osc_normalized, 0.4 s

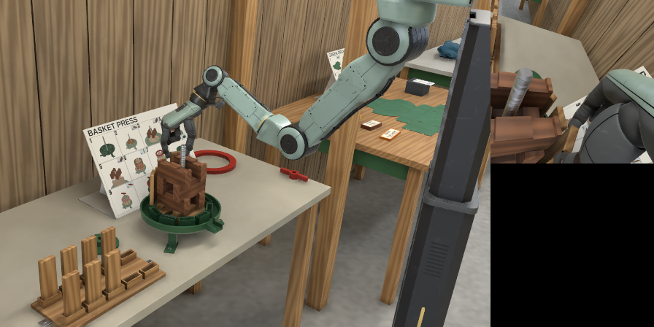R 685 -78 224, -5 7 -100, 79 61 0, 20, tips 20 30 149, 20 84 150, 8 54 76, -13 51 67. Base. Camera -31 1373 930, 29 -86 -41, -93 -35 8

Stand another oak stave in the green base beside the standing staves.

[-0.004, 0.000, -0.011, 0.000, 0.000, 0.000, 0.91, 0.000, 0.000, 0.000, 0.000, 0.000, 0.000, 0.000, 0.000, 0.000, 0.000, 0.000, 0.000, 0.000, 0.000, 0.000]
